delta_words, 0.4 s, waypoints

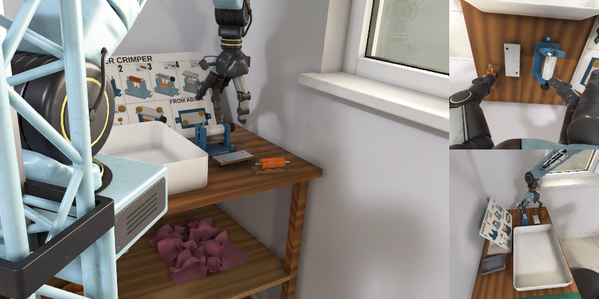R 27 366 1269, 0 100 -1, -54 1 84, 110, tips 0 -71 176, 30 125 157, 0 62 178, -30 125 157. Camera 522, 2 36 93, 100 -4 0

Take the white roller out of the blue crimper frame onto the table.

R left 11 away 22 tipaway 0 close 29t500513500i500499500m500481500r500500500
